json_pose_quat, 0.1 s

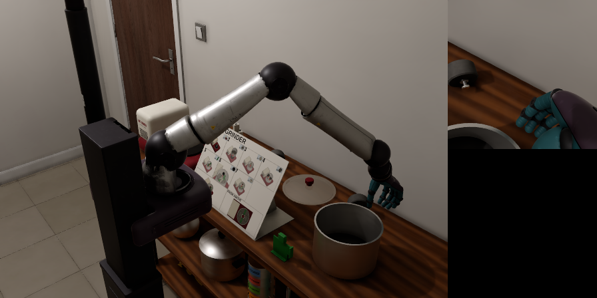R 603 -327 195, -15 11 -98, 98 -14 -17, 39, tips 15 20 124, 21 73 125, 4 74 125, -12 74 122, -28 77 109. Base. Camera -458 -939 1054, 53 69 -50, 78 -62 -3
{"arm": {"position": [0.603, -0.327, 0.195], "rotation": [0.092, -0.754, -0.650, 0.023], "gripper": 0.039, "thumb": [0.015, 0.020, 0.124], "index": [0.021, 0.073, 0.125], "middle": [0.004, 0.074, 0.125], "ring": [-0.012, 0.074, 0.122], "little": [-0.028, 0.077, 0.109]}, "base": [0.000, 0.000, 0.000]}

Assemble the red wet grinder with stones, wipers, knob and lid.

{"arm": {"position": [0.622, -0.326, 0.188], "rotation": [0.123, -0.775, -0.620, 0.012], "middle": [0.004, 0.075, 0.125]}}
